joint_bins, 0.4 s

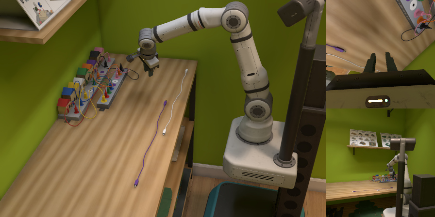R joints -2 14 102 -26 60 -36, 569 -70 124, 12 -37 -92, 74 -59 33, 25. Torso joints 356. Base. Camera 44 1519 1080, 23 -79 -57, -96 -27 -1

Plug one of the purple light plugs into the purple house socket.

66 137 156 76 177 121 58 128 128 128 128
